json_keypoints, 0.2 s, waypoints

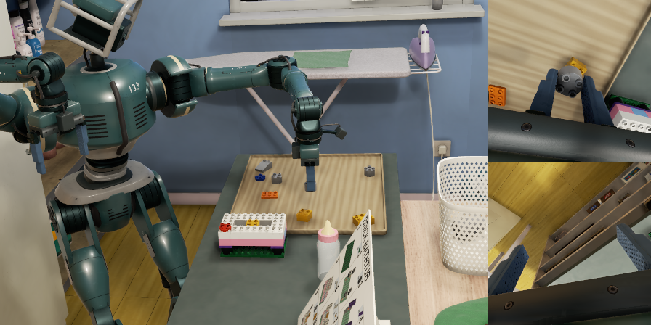R 433 -250 326, 1 0 -100, -35 94 -1, 110. L 510 367 105, 0 0 -100, 82 -58 0, 30. Base. Camera 1961 -648 945, -80 45 -40, 52 85 -7
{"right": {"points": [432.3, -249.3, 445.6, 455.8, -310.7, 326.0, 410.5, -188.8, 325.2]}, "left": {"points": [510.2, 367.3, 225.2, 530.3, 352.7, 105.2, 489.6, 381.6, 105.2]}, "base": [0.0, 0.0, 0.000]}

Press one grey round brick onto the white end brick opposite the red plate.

{"right": {"points": [432.4, -249.3, 445.5, 455.8, -310.7, 325.8, 410.6, -188.8, 325.1]}, "left": {"points": [536.6, 313.2, 234.2, 553.5, 302.3, 114.3, 521.0, 322.5, 114.0]}}
